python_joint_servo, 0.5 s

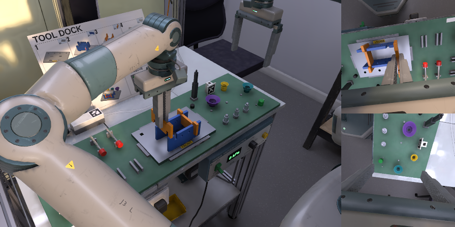R joints 146 41 -125 90 -51 97 -52, 554 -316 1050, 0 0 -100, 100 2 0, 128. L joints 126 26 -95 102 -57 94 -104, 511 83 985, 0 1 -100, -1 100 1, 7. Torso joints 461. Base. Camera 60 400 1485, 60 -46 -65, -60 -80 2
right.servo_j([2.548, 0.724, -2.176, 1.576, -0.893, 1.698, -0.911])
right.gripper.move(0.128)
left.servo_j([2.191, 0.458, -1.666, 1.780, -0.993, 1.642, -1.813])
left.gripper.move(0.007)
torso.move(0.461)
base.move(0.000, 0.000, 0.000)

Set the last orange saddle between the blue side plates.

left.servo_j([2.172, 0.401, -1.670, 1.763, -1.006, 1.606, -1.784])
left.gripper.move(0.000)
